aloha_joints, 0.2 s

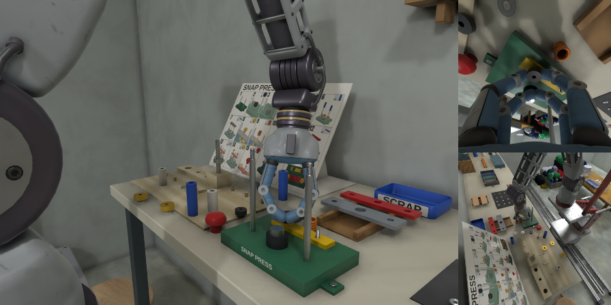R joints -10 29 117 -8 50 65, 710 50 872, -25 -15 -96, 66 -75 -5, 18, tips 18 -17 146, 18 16 146, -18 5 142, -18 -5 142. Torso joints 374. Camera 325 -316 1104, 57 79 -22, 81 -59 -2
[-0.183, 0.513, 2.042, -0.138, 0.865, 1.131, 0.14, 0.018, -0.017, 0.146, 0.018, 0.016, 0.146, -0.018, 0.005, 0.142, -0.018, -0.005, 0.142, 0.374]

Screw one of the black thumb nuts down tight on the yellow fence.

[-0.135, 0.526, 2.017, 0.010, 0.910, 1.480, 0.02, 0.018, 0.004, 0.137, 0.018, -0.012, 0.132, -0.018, -0.011, 0.132, -0.018, 0.012, 0.133, 0.374]
